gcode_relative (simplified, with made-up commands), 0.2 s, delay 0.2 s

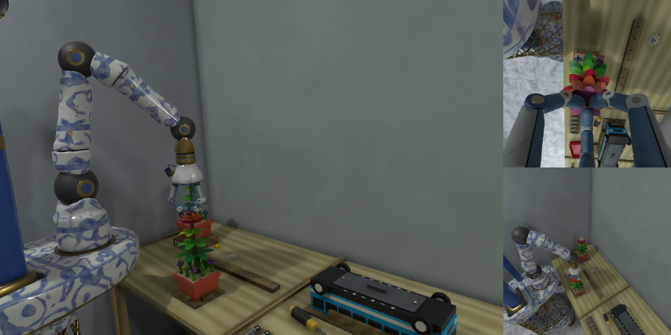R 291 -195 279, -1 0 -100, 80 -60 -1, 9, tips 0 -13 132, 12 6 132, -10 6 132. Base. Camera -500 -929 599, 83 53 -18, 53 -85 -6

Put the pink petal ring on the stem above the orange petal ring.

G91 G1 X0.1 Y-0.2 Z-2.6 A0.0 B0.0 C0.0 S14.4
M100 (thumb) 0.0 -1.9 0.1
M100 (index) 1.6 0.9 0.2
M100 (middle) -1.6 0.7 0.0
